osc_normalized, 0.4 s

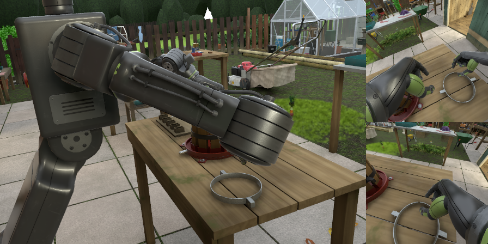R 478 -84 857, 4 52 -86, 100 -6 1, 19, tips 15 23 124, 15 71 125, 6 43 74, -10 40 66, -22 39 59. L 449 63 968, -3 -40 -92, -100 8 0, 19, tips 15 -23 124, 15 -71 125, 6 -43 74, -10 -40 66, -21 -39 59. Base. Camera -17 -812 1286, 35 88 -32, 92 -39 -8

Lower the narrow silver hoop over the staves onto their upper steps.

[-0.223, -0.327, -0.057, 0.058, 0.005, -0.027, 0.61, 0.000, 0.000, 0.000, 0.000, 0.000, 0.000, 0.000, 0.000, 0.000, 0.000, 0.000, 0.000, 0.000, 0.000, 0.000, -0.043, -0.224, -0.370, 0.000, 0.000, 0.000, 0.60, 0.000, 0.000, 0.000, 0.000, 0.000, 0.000, 0.000, 0.000, 0.000, 0.000, 0.000, 0.000, 0.000, 0.000, 0.000, 0.000, 0.000, 0.000]
